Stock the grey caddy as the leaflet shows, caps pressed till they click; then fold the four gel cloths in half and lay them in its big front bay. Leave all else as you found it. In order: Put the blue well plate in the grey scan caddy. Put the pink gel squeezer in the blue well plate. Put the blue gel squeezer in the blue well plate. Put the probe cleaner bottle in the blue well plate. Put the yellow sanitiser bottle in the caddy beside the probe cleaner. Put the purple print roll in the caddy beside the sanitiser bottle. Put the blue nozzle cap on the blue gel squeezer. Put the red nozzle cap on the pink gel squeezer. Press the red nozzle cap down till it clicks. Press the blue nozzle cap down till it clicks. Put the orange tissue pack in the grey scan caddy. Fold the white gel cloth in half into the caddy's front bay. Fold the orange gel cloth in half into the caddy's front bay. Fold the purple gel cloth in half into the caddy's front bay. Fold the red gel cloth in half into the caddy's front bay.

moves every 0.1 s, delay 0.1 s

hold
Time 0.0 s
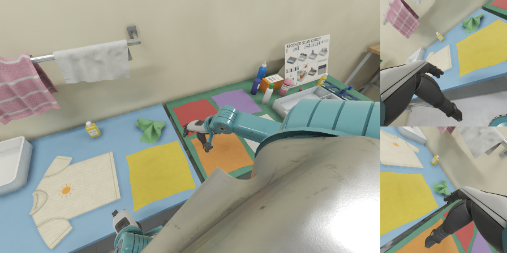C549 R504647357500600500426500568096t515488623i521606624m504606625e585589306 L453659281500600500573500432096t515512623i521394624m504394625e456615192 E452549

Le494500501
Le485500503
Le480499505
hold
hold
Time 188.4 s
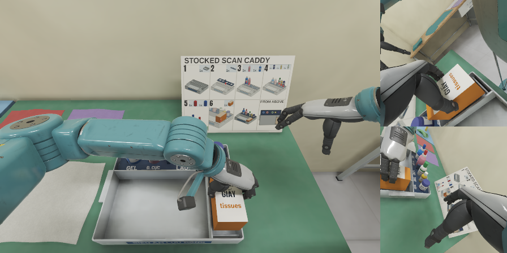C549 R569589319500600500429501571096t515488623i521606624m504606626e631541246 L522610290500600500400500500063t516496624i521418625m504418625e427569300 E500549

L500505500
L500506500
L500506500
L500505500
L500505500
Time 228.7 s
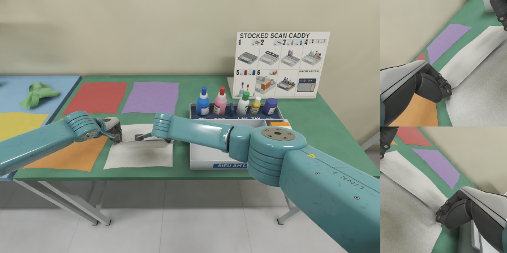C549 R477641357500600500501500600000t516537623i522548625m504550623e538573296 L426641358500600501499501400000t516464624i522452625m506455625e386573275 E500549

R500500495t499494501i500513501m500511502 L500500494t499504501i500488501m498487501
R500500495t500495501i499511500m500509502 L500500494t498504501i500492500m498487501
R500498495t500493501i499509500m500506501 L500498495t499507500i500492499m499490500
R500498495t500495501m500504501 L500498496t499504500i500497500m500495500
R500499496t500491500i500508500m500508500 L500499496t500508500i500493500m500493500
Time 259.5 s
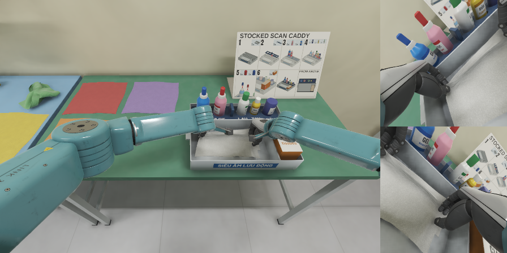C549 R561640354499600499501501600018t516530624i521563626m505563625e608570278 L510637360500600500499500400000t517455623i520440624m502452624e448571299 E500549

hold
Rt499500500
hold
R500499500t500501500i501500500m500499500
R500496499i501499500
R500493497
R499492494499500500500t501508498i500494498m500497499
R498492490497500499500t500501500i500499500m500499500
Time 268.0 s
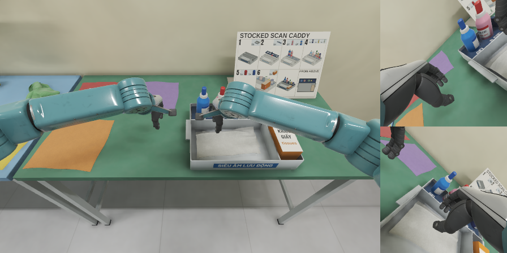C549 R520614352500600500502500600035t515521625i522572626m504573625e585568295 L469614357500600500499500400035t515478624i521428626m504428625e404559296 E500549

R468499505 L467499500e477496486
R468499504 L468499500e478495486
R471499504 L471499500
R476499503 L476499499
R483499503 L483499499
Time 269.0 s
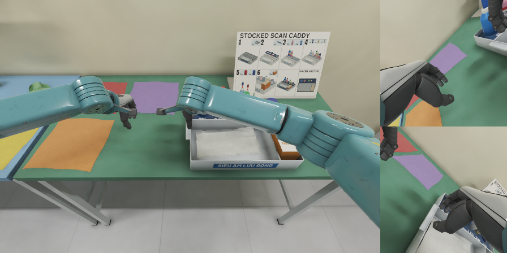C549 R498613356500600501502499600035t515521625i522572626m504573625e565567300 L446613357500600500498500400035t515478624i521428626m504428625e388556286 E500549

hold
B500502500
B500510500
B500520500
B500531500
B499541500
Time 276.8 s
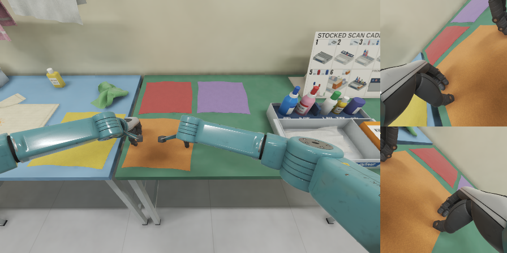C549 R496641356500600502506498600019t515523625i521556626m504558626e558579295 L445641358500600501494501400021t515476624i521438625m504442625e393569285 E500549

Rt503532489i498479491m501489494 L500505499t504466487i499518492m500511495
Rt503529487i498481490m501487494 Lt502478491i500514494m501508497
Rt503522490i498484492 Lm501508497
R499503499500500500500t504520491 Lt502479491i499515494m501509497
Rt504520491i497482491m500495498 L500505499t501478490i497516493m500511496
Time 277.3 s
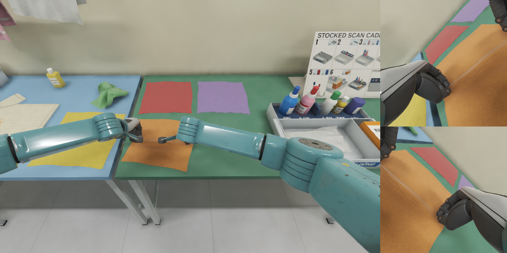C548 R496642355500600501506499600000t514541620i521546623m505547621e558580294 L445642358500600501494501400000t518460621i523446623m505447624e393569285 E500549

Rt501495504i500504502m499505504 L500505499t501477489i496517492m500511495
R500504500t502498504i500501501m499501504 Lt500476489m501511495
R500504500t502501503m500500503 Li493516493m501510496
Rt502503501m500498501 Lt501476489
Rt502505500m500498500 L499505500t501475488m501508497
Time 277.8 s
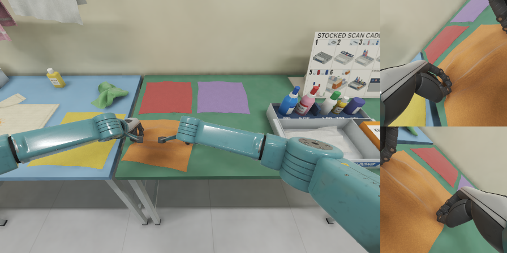C548 R496641355500600501506499600000t513539624i521549625m504548625e558580295 L445642358500600501494501400000t518459622i527448623m504454622e393569286 E500549

R500505499t502507500 Lt502474488i493517492
Li494518492m502507497
R501504500t502508499 Lt502473487i494519491m502508497
Rt504517493i498488495m501494497 Li495520490
Rt505531486i497480490m501489494 Li497521490m502509496
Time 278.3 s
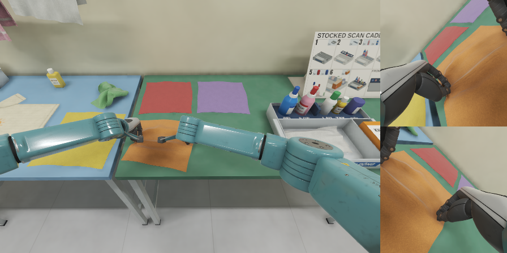C548 R496641355500600501506499600000t513542626i521550626m504548626e558580295 L446641358501600501494501400000t516459623i522448625m504455623e393569286 E500549

Rt506537481i497476487m501488493 L498506499t503472486m501509495
L498505499
Li497521489
Lm501509495
hold
Lt504471486
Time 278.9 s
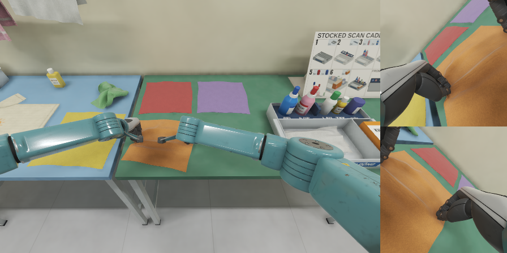C548 R496641355500600501506499600000t513544625i522547625m505547625e558580295 L445641358501600501494501400000t516460623i522449625m504455624e393569286 E500549

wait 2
R501501501 L498503499
R501498501 L498500499t504471485i497522489
R501495502 L498497500
R500492501t506533483i496479489 L498494500t503471486i497521490m501509495
R499493500t504518491i498493496m500501498 L499493500t501484493i498509495m500497499
R500495500t502488500i501515502m499522501 L500494500t500510501i499484501m500481502
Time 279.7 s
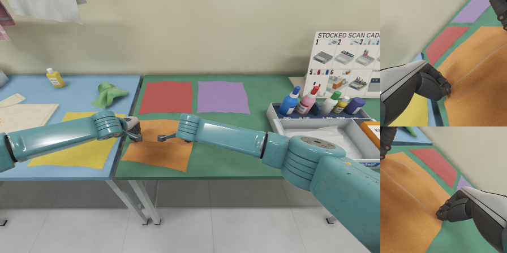C549 R496639355500600501506499600000t513545625i522548625m505547626e558579295 L445639358500600501494501400000t516460623i522449625m504455624e393568285 E500549

R500497500t502467501i500534501m499536502 Lt499530501i500466501m499463502
Rt502466501i501530500m500534501 Lt498537502i500472500m500468501
Rt500474499i499520499m500517498 Lt499525500i500479498
Ri499509499m500506498 Lt500509500i500493499m501491499
Rm500501499 Lt500501500
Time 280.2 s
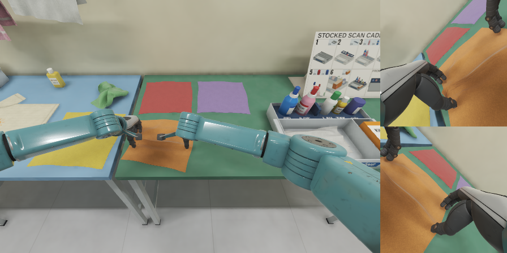C549 R496638355500600501506499600057t515511625i522582626m504584626e559579295 L445638358500600501494501400060t515492624i521415625m504418625e392568285 E500549

hold
Ri500501500
Rt500505501i500496500m500495500 Lt500495500i500505500m500505500
R500501499500501500500t501510500m500497500 L500500502500501500500i500510500
R500501498500502500500t500503500i500499500 L501501504t500495500i500506500m500505500
R499501497500503500500t500504500i500497500m500498500 L501501505499502500500t500496500i500505500m500505500
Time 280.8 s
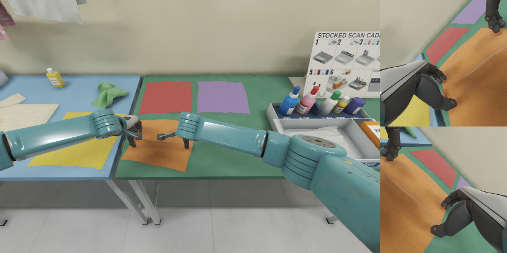C549 R496638355500600501507499600054t515513625i521582626m504582625e559579295 L445638358500600501494501400055t515488625i521419626m504418625e392568285 E500549

R498502496499503500500t500498500i500499500 L500501504t500496500i500503500m500505500
R498503496499503500500t500499500 L500502504t500496500
R499503497 L500504503500501500500t500499500i500502500m500501500
R500504498500501500500 L500505501t500492499i500506499m500503500
R500505499500501500500 L500504500t500498500i500500499m500501500
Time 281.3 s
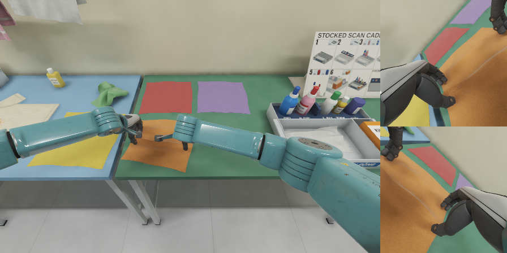C549 R495639353500600500511500599052t515514624i521580626m504580625e557580294 L445639360500600500491500400044t515483625i521425626m504424625e394568287 E500549

R500504500 Li500498500
R500502500 L500501500t500502500m500499500
R500501500 L500501500
hold
hold
R500501500 L500501500
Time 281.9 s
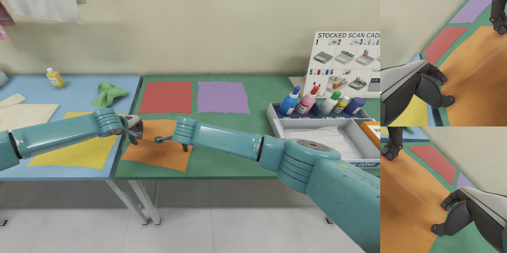C549 R495641353500600500512500599052t515513624i521580626m504580625e557580294 L445641360500600500491500400042t515481624i521425625m504425625e394568286 E500549

R500502500 L500502500
R500503500 L500503500
R500504500 L500504500
R500504500 L500505500
R500504500
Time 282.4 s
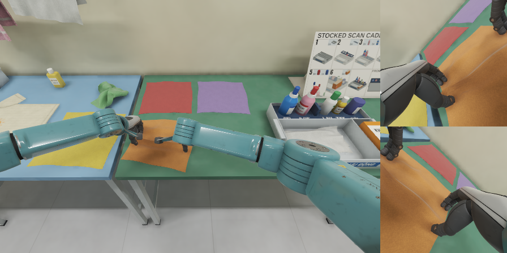C548 R495641353500600500512500599052t515513624i521580626m504580625e556581294 L445641361500600500491500400042t515482624i521425625m504425625e394569287 E500549

hold
Lm499499501
Lm499498501
hold
Rm501501500
hold
Li500498501m500497501
Rt500503500i500497499m500498500 Lt501497500i500502500m500501500
Rt500505500i500495500m500496500 Lt501495500i500505500m500504500
L499504499i500505500m500505500
Ri500496500m500495500 Lt500498500i500505500
Rt500501500i500495500 Lt500501500i500506500m500505500
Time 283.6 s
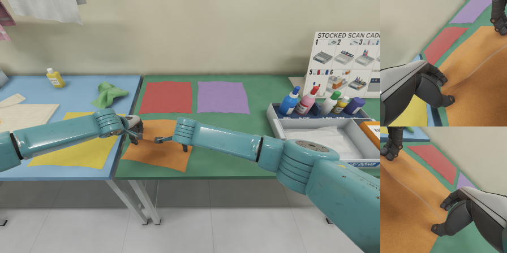C548 R495641353500600500512500599049t515514624i521577625m504579625e556581294 L445641361500600501491501400037t515480624i521427626m504429625e394569287 E500549

Ri500495500m500495500 Li500502499m500505500
R501503499i500495500 L500504498m500505500
Rt500501500i500494500m500495500 Lm500505500
Ri500494500m500495500 Lm500505500
Ri500493500m500495500 Lt501493499i500503500m500503499
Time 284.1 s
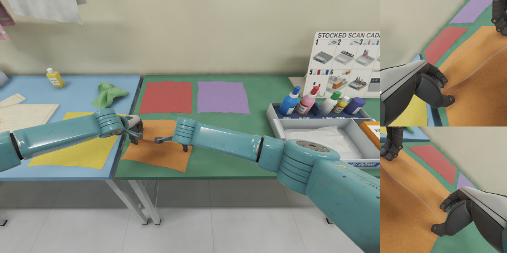C549 R495641353500600500512500599044t515513624i521573626m504573625e556581294 L445641361500600501491501400035t515481624i521429625m504433626e394569287 E500549

Ri500498499m500495500 Lt502479496i500512498m501507497
Rm500495500 Lt503468490i499519494m501511495
Rm500495500 Lt503470489i499519494m500511496
Ri500499500m500495500 L500503500t502481492i499514495m500509497
R500504499m500495500 Lt501485494m500507499
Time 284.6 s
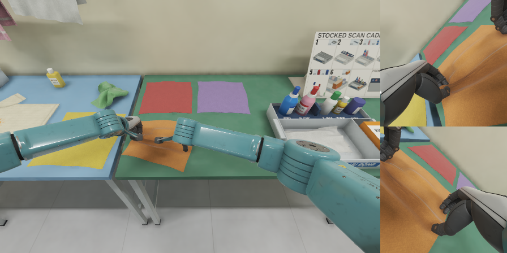C549 R495641353500600500512500599040t515514624i521571625m504567626e556581294 L445642360500600500491500400000t517458619i520443622m504443622e395569286 E500549

Rt501509499i500496499m500497499 Lt502484493i500512496m500508498
Rt502522496i499487497m500493497 L500503500t502483493i500513496m500509498
R500503499t503533491i499480494m500489495 Lt502482492i500515495m501510497
Rt503532490i499482494m500489496 L499504499t502480491i500515494m501510497
R500502501t502521493i500487496m500491498 Lt502479490i499516493m501511496
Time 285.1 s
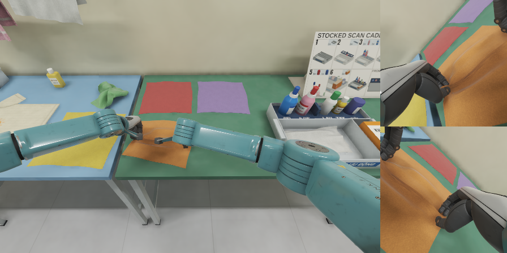C548 R495642353500600500512500599002t517539619i520555621m504558622e556581294 L445642361500600500491500400000t517459621i521444623m504445624e395569287 E500549

Ri500490497m500493499 Lt502478490
R500501500t501515494i500488496m500492499 Li499516493
Rt501517493i499486495m501491498 Li501517493m501511495
Rt501518492i499485494m501491497 Lt502478490
Rt501519492i499484494m501490497 Lt502477489m500512495
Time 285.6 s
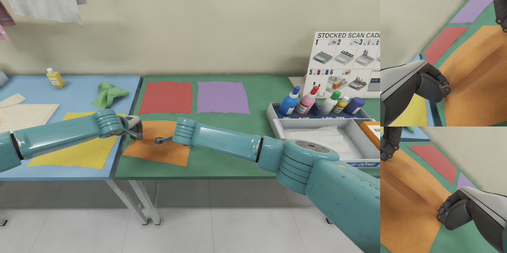C548 R495642353500600500512500599000t517541620i520554623m504552623e556581294 L445641361500600501491501400000t518459621i522444624m505445624e394569287 E500549

Rt501521491i500483493m500490496 Li498517492m500512495
Ri500482493m500490496 Lt501476489
Rt502522490i500481492m501490495 Lm501512495
Rt502523490m502491496
R500504499t501523489i499480491 Lt500475488i494517492m501513494
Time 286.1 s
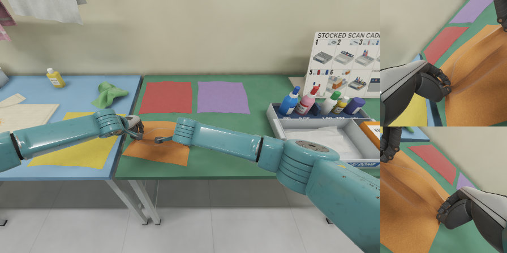C548 R495641353500600500512500599000t518541621i521554624m505547623e556581294 L445641361500600501491501400000t519459622i526445624m504446625e394569287 E500549

Rt500524489m499491496
Li496518492
Ri498479490 Li500519492
Rt500525488i499478490m501493496
Ri498477490 Li499519491
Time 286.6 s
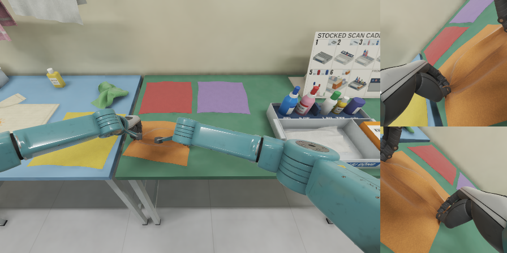C548 R495641353500600500512500599000t519542622i522554625m504543622e556581294 L445641361500600501491501400000t520459622i525445625m505447625e394569287 E500549

Rm501494497 Lt499473487i492516492m500513494
Rt501526487i497477489 Li494518491
Rm501493496
hold
Ri497477489m500492496
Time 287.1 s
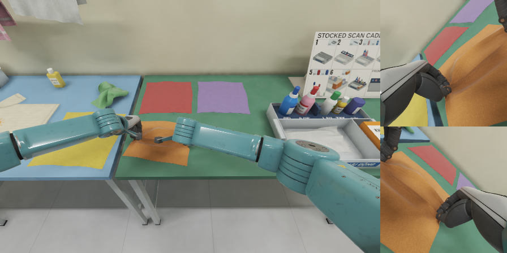C548 R495641353500600501512500599000t519542622i522553626m504543623e556581294 L445641361500600501491501400000t519459622i521445625m508447625e394569287 E500549

Ri497476489
Rt501527487
R502504499i497476488 L502504498
R502501499t501528486 L502501498
R501496499 L501497497499500500500
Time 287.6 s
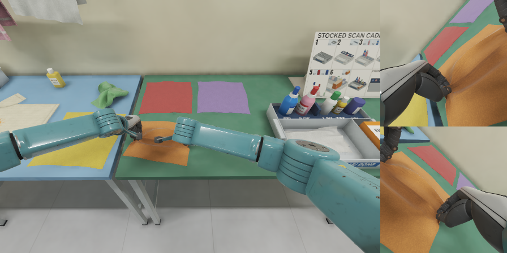C548 R495641353500600500512500599000t519541623i522553626m505543624e556581294 L445641361500600500491500400000t519459622i521445625m508447625e394569287 E500549

R501491500500499500500m500492495 L501491497
R500486501500498500500 L500486498i499519491
R500484502 L500484499500499500500m497513493
R500484502500498500500 L500485498i500520491
R501485501 L500485498499499500500
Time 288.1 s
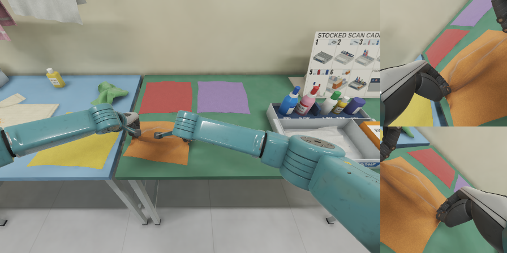C549 R495635353500600500510500599000t519542623i522553626m505543623e558579295 L445635359500600500492500400000t517460622i517445624m506448626e393567286 E500549

R500486501500498500500 L500486498
R500487501 L500488499
R501490501 L500490499500499500500
R501494500500499500500 L500493499t501472486
R500496500 L500496499
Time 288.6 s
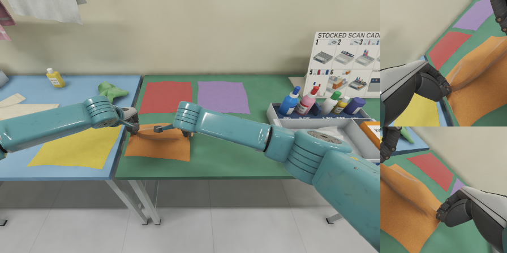C549 R496628354500600500508500600000t519542623i522553626m505542623e560576296 L445629358500600499493499400000t519460623i520445625m507448626e391564286 E500549

Lm498513493
hold
Li499521490
Lt501472486m501507497
hold
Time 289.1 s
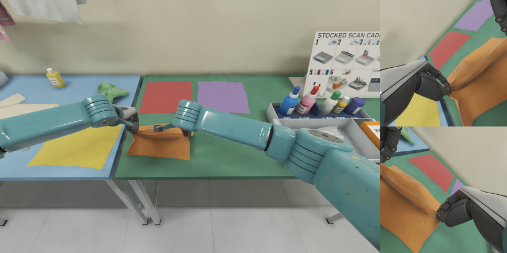C549 R495627354500600500507500600000t519542623i522553626m505542623e560576297 L445628358500600499493499400000t520458622i522445625m504457621e390563286 E500549

hold
Lt500472486i496523489
Lm501503498
hold
Lt500472485i497524489m501504498
hold
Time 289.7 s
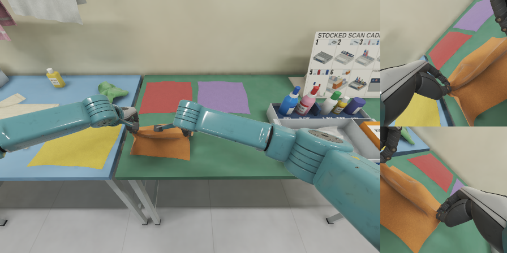C549 R495627354500600500507500600000t519542623i522553626m505542623e560576297 L445628358500600499494499400000t520457623i522444626m504459621e390563286 E500549

hold
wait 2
Li498524488
L500499500
R501495500 L500494499
R501487500500499500500 L500487498500499500500
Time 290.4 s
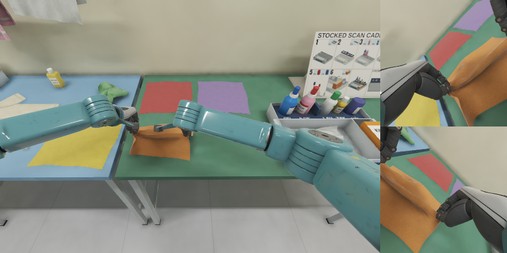C549 R495627354500600500507500600000t519542623i522553626m505542623e560576297 L445628358500600499493499400000t519457623i522444626m505458622e390563286 E500549

R501478501500498500500e505488506 L501479497501498500500
R501473501500497500500e505485508 L501473496501498500500
R503471499 L502470494500498500500
R506470497499498500500 L504470493500498500500e495485501
R509471495 L507471490
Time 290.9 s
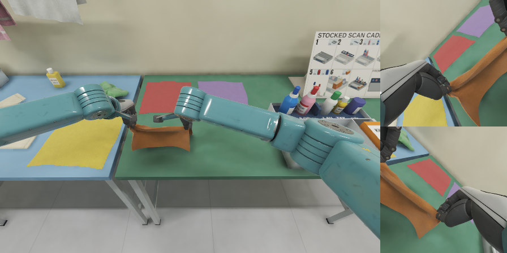C549 R496616354500600500504500600000t519542623i522553626m505542623e563571299 L446616356500600500496500400000t519457623i522444626m505458622e388559285 E500549

R511473491500499499500 L510473488500499500500
R513475488500499499500 L513475487
R516478486 L515477486
R517480485 L517479485
R518481485 L519481484
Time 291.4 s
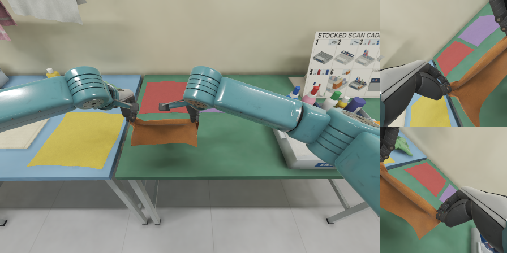C549 R502602348500600500502500600000t519542623i522553626m505542623e571566300 L451602350500600500498500400000t519457623i522444626m505458622e388553287 E500549

R520484484 L520483483
R522487483e523494496 L521486483
R523490483e525495494 L524489483
R524493483e525497492 L525492483
R525497483 L526496483
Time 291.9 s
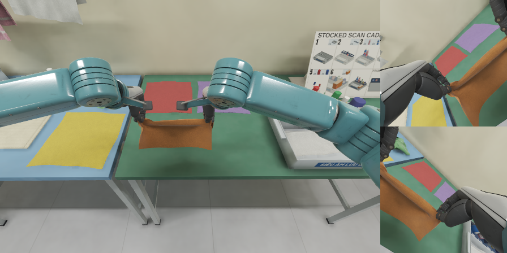C549 R513594340500600500502500600000t519542623i522553626m505542623e582563298 L462594341500600500498500400000t519457623i522444626m505458622e392551291 E500549

R526499483 L526499483e519499513
R526499484 L526500483e521499513
R526500484 L526500483
R526501483 L527500483
R526500483 L527500483
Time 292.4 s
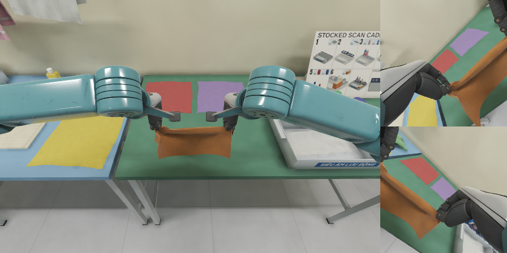C549 R527593331500600500502500600000t519542623i522553626m505542623e596563291 L476593332500600500498500400000t519457623i522444626m505458622e402551297 E500549

R524500485 L524500485
R520500488 L520500487
R514500491 L515500490
R510500493 L510500494
R506500496 L505501497
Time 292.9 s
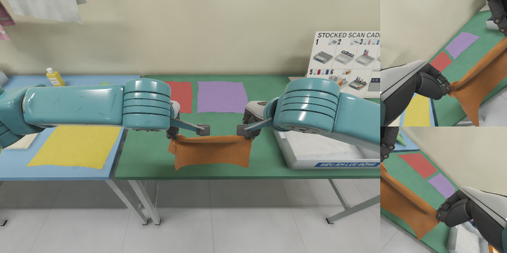C549 R538593323500600500502500600000t519542623i522553626m505542623e608563282 L488593324500600500498500400000t519457623i522444626m505458622e415553302 E500549

L502501499
L500500500
hold
hold
hold
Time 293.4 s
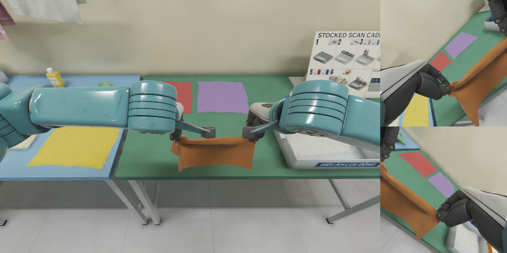C549 R540593322501600500502500600000t519542623i522553626m505542623e608562281 L489593323500600500498500400000t519457623i522444626m505458622e415553302 E500549

L500500500
hold
hold
hold
hold
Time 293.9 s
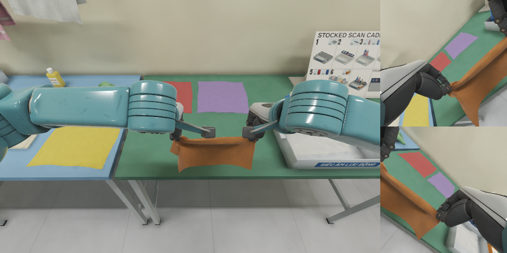C549 R540593322501600500502500600000t519542623i522553626m505542623e608562281 L489593323500600500498500400000t519457623i522444626m505458622e415553302 E500549

hold
hold
hold
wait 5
B500495500
B500487500
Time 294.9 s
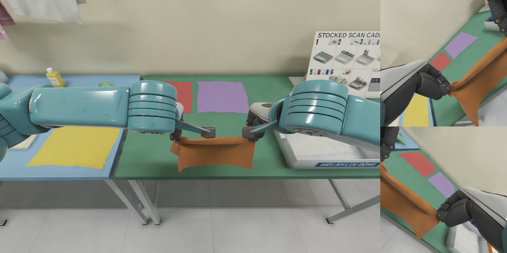C549 R540593322501600500502500600000t519542623i522553626m505542623e608562281 L489593323500600500498500400000t519457623i522444626m505458622e415553302 E500549

B501476500
B501466500
B501457500
B501449500
B501443501
